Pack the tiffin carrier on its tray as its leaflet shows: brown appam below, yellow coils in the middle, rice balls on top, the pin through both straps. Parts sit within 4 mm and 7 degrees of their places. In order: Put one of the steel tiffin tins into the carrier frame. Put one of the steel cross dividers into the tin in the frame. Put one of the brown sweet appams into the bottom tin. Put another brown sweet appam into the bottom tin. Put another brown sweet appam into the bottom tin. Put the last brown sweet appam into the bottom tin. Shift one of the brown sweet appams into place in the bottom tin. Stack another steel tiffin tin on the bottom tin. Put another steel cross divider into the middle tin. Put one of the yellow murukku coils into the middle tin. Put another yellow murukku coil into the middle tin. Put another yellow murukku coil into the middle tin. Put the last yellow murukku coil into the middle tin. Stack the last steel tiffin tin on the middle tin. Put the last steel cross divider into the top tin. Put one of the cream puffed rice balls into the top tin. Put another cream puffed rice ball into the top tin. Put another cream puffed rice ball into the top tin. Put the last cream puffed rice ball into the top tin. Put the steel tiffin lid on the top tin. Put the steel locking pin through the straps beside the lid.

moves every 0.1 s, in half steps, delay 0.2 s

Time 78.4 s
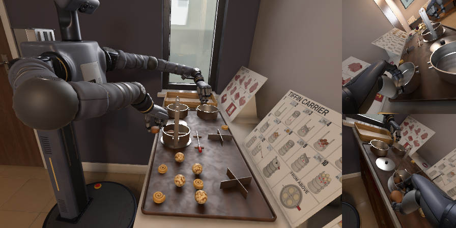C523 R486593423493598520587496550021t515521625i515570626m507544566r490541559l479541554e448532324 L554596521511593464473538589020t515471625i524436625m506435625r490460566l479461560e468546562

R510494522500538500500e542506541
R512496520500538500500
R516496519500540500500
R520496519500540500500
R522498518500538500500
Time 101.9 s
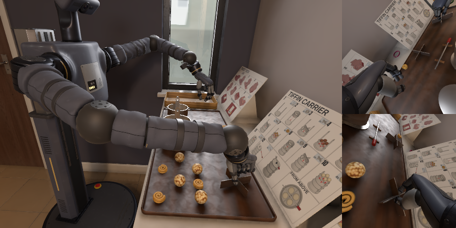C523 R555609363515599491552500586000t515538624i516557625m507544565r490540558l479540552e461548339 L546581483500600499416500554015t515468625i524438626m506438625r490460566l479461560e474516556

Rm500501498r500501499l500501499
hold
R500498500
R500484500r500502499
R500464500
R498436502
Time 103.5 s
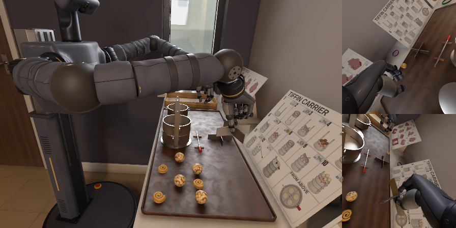C523 R546562376514598490556500583000t515538624i516557625m507545563r490543556l478542551e454523331 L546582483500600500416500554015t515468625i524438626m506438625r490460566l479461560e474515556

R442466589500510500500e490458502
R440474591500510502500e495462507
R440474591502510502500e500464512
R440474591502512500500e504460520
R440476591500512500500e507458527
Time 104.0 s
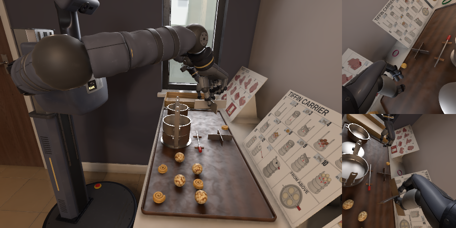C523 R531552399513598489564500577000t515538624i516557625m507545563r490543556l478542551e452512332 L546582483500600500416500554015t515468625i524438626m506438625r490460566l479461560e474515556

R438480591500510502500e513458534
R438488591500510502500
R442508589502510502500
R448534579502510500500
R467568549
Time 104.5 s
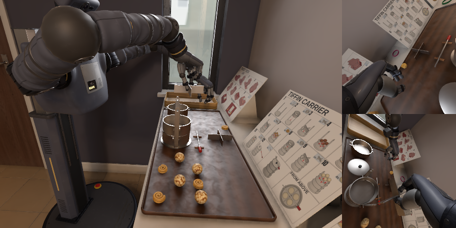C523 R514547423512598488571500570000t515538624i516557625m507545563r490543556l478542551e456502341 L546582483500600500416500554015t515468625i524438626m506438625r490460566l479461560e474515556

R486596521e523528512
R496608503500502502500e521542504
R500604498e521548502
R498584500e516542499
R498558502
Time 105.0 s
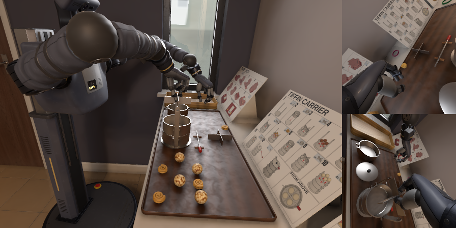C523 R508569432511599487574500567000t515538624i516557625m507545563r490543556l478542551e462510345 L546582483500600500416500554015t515468625i524438626m506438625r490460566l479461560e474515556

R498530500
hold
R500500498
hold
hold
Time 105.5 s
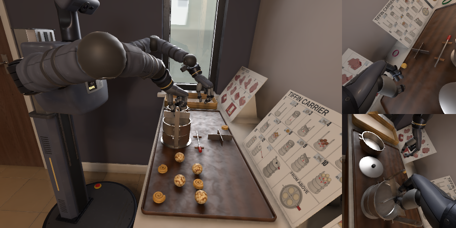C523 R508580432511599487574500567000t515538624i516557625m507545563r490543556l478542551e464514346 L546582483500600500416500554015t515468625i524438626m506438625r490460566l479461560e474515556

R502512498502504498500
R502526498503506495500
R500544498
R500552500502502498500
R500548500
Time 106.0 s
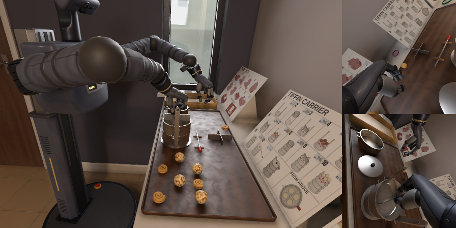C523 R508585432513598488576498565000t515538624i516557625m507545563r490543556l478542551e464518345 L546582483500600500416500554015t515468625i524438626m506438625r490460566l479461560e474515556

R500536500
R500520500
Re500496500
hold
hold
